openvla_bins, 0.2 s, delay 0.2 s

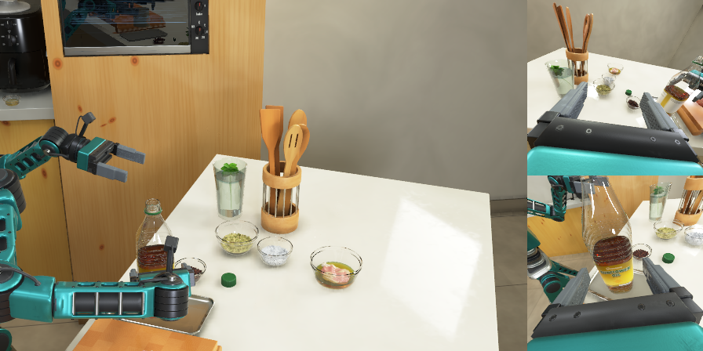R -216 204 1418, -25 -9 97, 97 -9 24, 94. L -326 -22 1684, 94 30 -14, -26 43 -86, 94. Camera 1877, 3 -89 -46

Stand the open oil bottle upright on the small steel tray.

129 128 123 128 128 128 254 128 128 128 128 128 128 255
